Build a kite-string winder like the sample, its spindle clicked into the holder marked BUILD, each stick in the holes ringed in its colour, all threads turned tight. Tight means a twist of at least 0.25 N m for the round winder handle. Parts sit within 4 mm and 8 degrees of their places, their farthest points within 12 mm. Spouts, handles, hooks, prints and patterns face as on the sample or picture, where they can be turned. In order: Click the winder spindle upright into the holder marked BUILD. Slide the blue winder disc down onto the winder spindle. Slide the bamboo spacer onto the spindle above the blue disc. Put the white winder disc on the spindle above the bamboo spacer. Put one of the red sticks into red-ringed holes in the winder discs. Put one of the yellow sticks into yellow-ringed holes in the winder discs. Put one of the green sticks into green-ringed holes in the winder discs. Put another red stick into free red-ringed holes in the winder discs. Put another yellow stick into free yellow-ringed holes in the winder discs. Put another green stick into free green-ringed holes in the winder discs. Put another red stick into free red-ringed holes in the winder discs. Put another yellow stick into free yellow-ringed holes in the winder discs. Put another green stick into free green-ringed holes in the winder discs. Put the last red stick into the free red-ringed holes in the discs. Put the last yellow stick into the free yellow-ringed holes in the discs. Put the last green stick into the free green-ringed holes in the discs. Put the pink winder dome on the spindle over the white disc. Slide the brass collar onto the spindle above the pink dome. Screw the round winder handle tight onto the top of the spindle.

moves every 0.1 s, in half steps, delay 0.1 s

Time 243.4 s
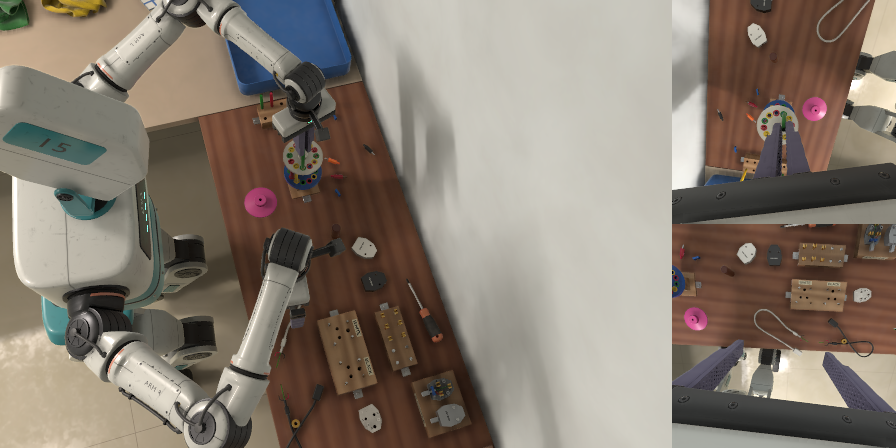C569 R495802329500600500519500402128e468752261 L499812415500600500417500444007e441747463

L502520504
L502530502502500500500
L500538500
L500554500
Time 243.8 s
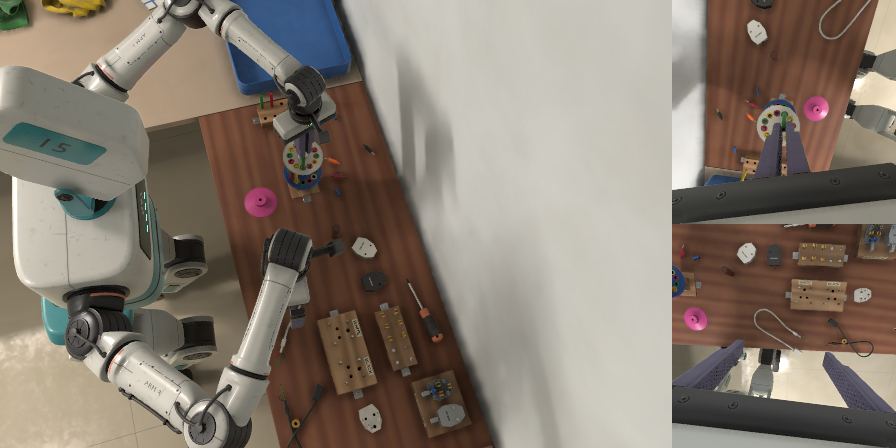C569 R495802329500600500519500402128e468752261 L500816416500600501417500444007e442749463

L500568500
L500568500
L500556500
L500540500
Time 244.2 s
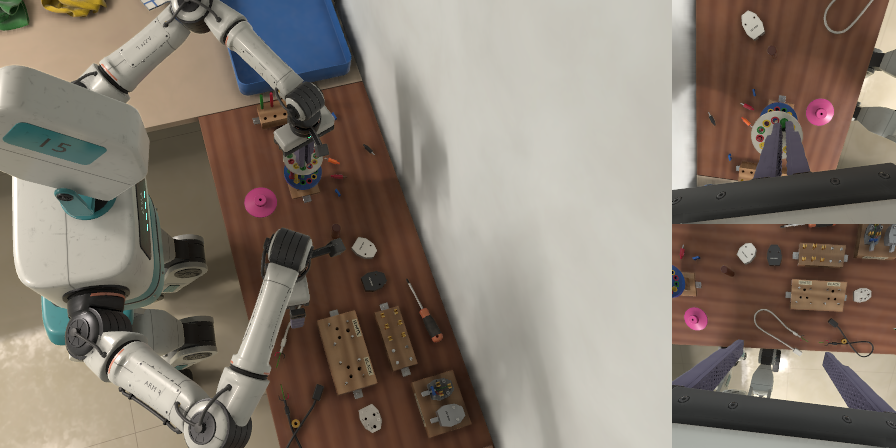C569 R495802329500600500519500402128e468752261 L500830416500600501418500443007e444755465

L500526500500500500510
L500512500
hold
hold
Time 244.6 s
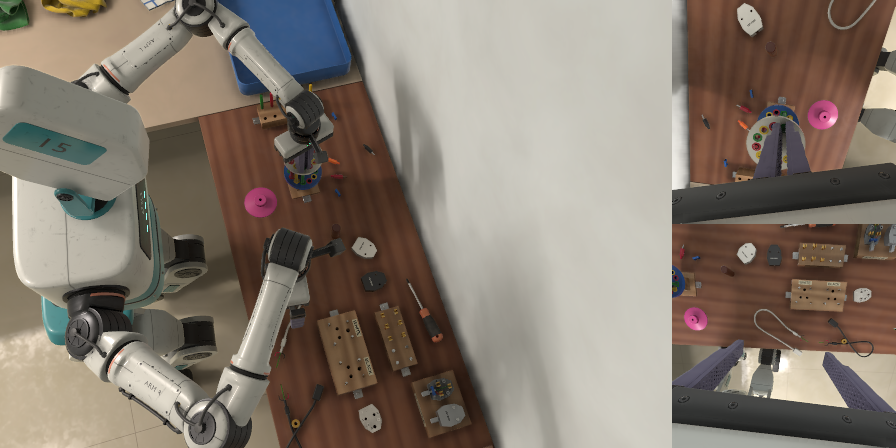C569 R495802329500600500519500402128e468752261 L499835416500600501418500443017e444756465

hold
L500500500
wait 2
L500480500
L500456500498498500500e490476499
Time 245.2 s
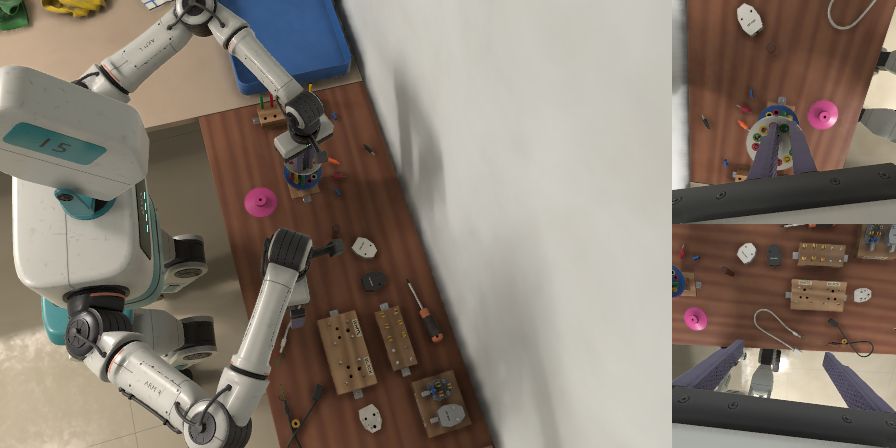C569 R495802329500600500519500402128e468752261 L499833416500600501417500443017e444756465

L500428504498494500500
L495414512500490500500
L486420537500486500500
L476438567500484500500
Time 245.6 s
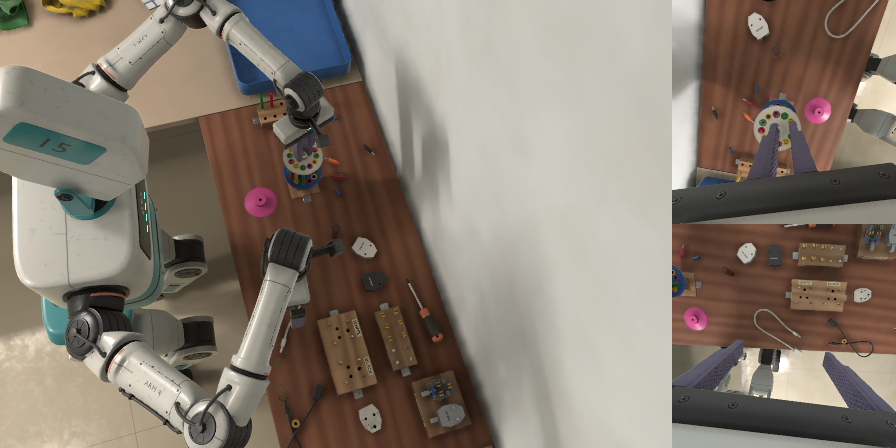C569 R495802329500600500519500402128e468752261 L498817419500600500422500438017e439749467

L469464590500484500500
L464486598500486500500
L464496602500486502500e437510555
L462500602500486502500e437512549
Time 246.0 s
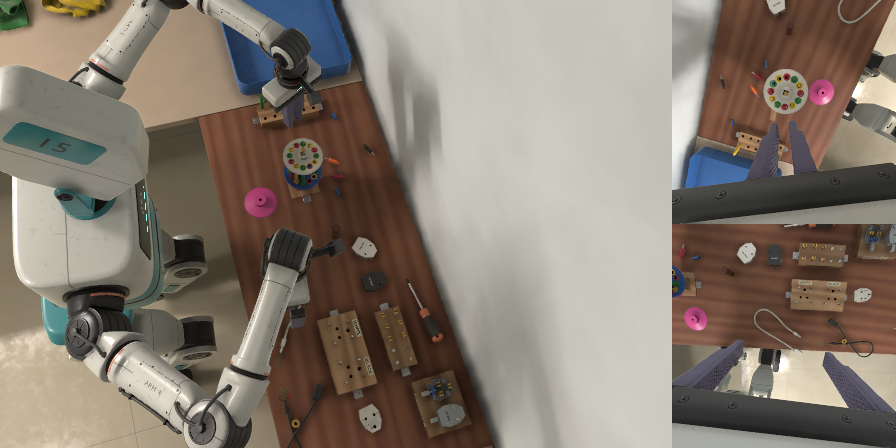C569 R495802329500600500519500402128e468752261 L491812440500600500429500429017e426750479

L462500602500486502500e437518545
L464502602502486500500e440522541
L464506602502486500500e446524535
L465516596502484500500e446526531
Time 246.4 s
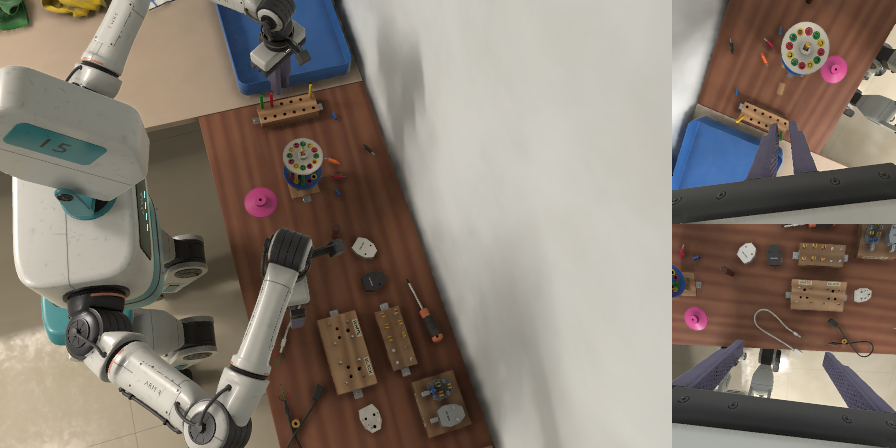C569 R495802329500600500519500402128e468753261 L484812460501600499436500423017e416753486

L469540586502482502500
L476566571500482502500
L485588545500484500500
L493600524502486500500
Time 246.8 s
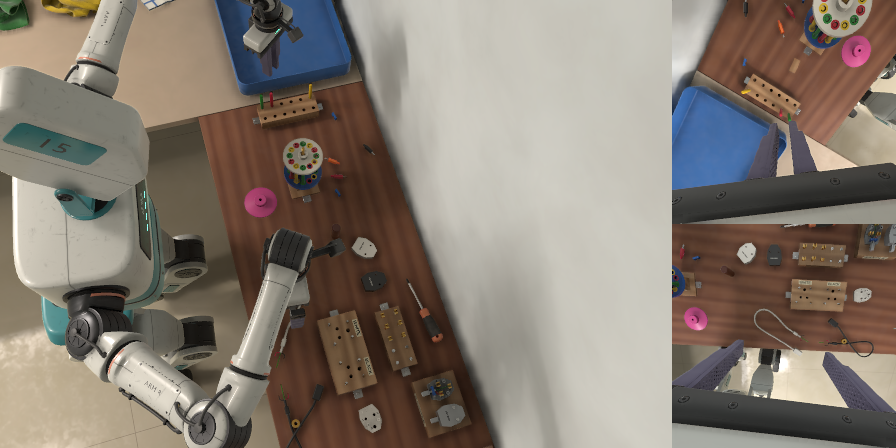C569 R495802329500600500519500402128e468753261 L478823477500600499447499415017e405760492

L497602510502486500500
L500596504500486500500e502522504
L498578502e502514502
L500558500500496498500
